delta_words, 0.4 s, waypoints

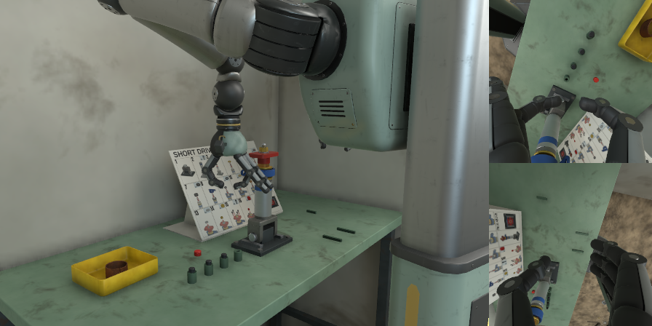R 302 144 1263, 0 100 0, 90 0 -43, 63, tips 0 -41 144, 23 40 146, 0 40 146, -23 39 147. L -39 218 944, 0 100 0, -96 0 28, 24, tips 0 22 129, 23 -101 131, 0 -20 130, -23 -101 131. Base. Camera 423, 0 16 99, 100 0 0

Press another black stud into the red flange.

R right 0 open 1t500500500i500500500m500500500r500500500 L left 5 down 121 near 11 tipaway 0 open 1t500500500i500498498m500500500r500498498 B500500500
